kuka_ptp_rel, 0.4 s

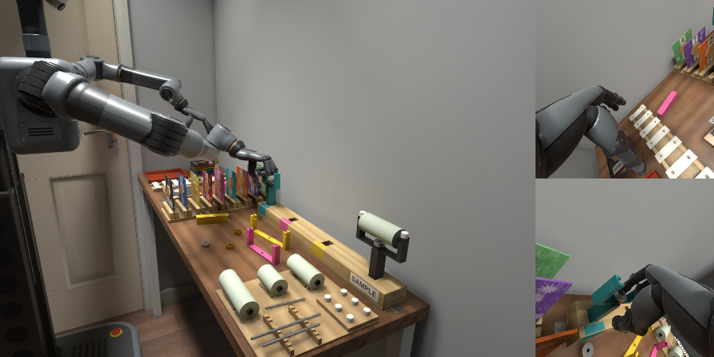R joints 59 40 -77 87 15 -93 104, 677 -186 123, 19 -31 -93, 75 -57 34, 25, tips 17 18 123, 26 75 125, 6 43 75, -13 40 66. L joints 63 94 -69 106 -99 43 -152, 560 290 208, 0 0 -100, -99 12 0, 96, tips 17 13 122, 29 -106 123, 6 -107 125, -18 -107 121. Torso joints 691. Base. Camera 201 -1204 476, 41 87 -29, 91 -42 2

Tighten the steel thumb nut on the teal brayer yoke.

R: PTP_REL {A1 -1.04, A2 -0.44, A3 0.21, A4 2.79, A5 -0.93, A6 -2.91, A7 0.86}
R: GRIP(23.9)
R: SET_index({index_x 0.4, index_y -1.4, index_z -0.7})
L: PTP_REL {A1 -0.11, A2 -0.13, A3 -0.07, A4 -0.38, A5 0.25, A6 -0.17, A7 -0.38}
SET_base({forward 0.0, left 0.0, turn_left -0.06})
